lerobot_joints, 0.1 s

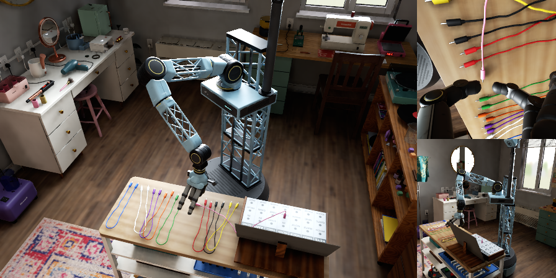R joints 4 72 52 115 82 -48 -93, 547 361 66, 13 6 -99, 91 39 14, 20, tips 0 -22 158, 30 124 157, 0 21 160, -30 124 157. Torso joints 613. Base. Camera 1189 1318 1410, -46 -62 -63, -80 60 0
{"j1.pos": 4.5, "j2.pos": 71.9, "j3.pos": 52.0, "j4.pos": 114.6, "j5.pos": 81.9, "j6.pos": -47.5, "j7.pos": -93.1, "grip.pos": 13, "thumb_x.pos": 0.0, "thumb_y.pos": -22.4, "thumb_z.pos": 157.7, "index_x.pos": 30.3, "index_y.pos": 124.3, "index_z.pos": 156.9, "middle_x.pos": 0.0, "middle_y.pos": 21.1, "middle_z.pos": 160.0, "ring_x.pos": -30.3, "ring_y.pos": 124.5, "ring_z.pos": 157.0, "t1.pos": 613.5, "forward.pos": 0.0, "left.pos": 0.0, "turn_left.pos": 0.0}

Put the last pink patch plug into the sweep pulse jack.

{"j1.pos": 4.3, "j2.pos": 72.3, "j3.pos": 51.6, "j4.pos": 114.3, "j5.pos": 81.4, "j6.pos": -47.3, "j7.pos": -93.1, "grip.pos": 13, "thumb_x.pos": 0.0, "thumb_y.pos": -22.3, "thumb_z.pos": 157.7, "index_x.pos": 30.3, "index_y.pos": 124.4, "index_z.pos": 156.8, "middle_x.pos": 0.0, "middle_y.pos": 20.8, "middle_z.pos": 159.8, "ring_x.pos": -30.3, "ring_y.pos": 124.5, "ring_z.pos": 156.9, "t1.pos": 613.4, "forward.pos": 0.0, "left.pos": 0.0, "turn_left.pos": 0.0}
